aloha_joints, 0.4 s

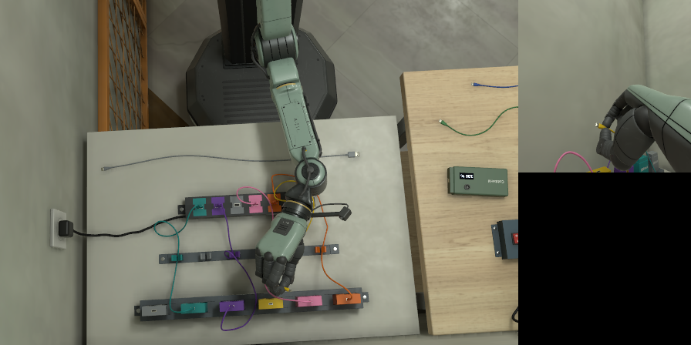R joints -9 10 92 -86 -37 106, 769 -14 1024, 89 -15 -44, 29 -56 78, 0, tips 21 47 129, 25 64 130, 8 54 76, -14 52 68. Torso joints 667. Base. Camera 756 -61 2269, -20 2 -98, 6 100 0
[-0.165, 0.173, 1.602, -1.493, -0.637, 1.856, 0.00, 0.021, 0.047, 0.129, 0.025, 0.064, 0.130, 0.008, 0.054, 0.076, -0.014, 0.052, 0.068, 0.667, 0.000, 0.000, 0.000]

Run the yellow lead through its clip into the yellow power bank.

[-0.078, 0.148, 1.691, -1.143, -0.428, 1.351, 0.00, 0.023, 0.056, 0.124, 0.026, 0.057, 0.126, 0.008, 0.053, 0.076, -0.014, 0.051, 0.068, 0.667, 0.000, 0.000, 0.000]
